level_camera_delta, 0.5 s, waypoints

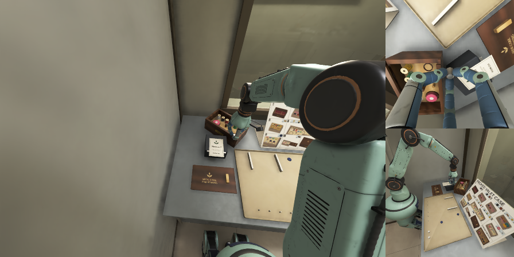R 221 531 425, -4 100 -2, -96 -4 -27, 13, tips 0 -14 146, 13 7 146, -12 7 146. Base. Camera 665, 0 75 66, 100 0 0

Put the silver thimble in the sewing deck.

R473503589501451501487t500506497i493496496m507495497
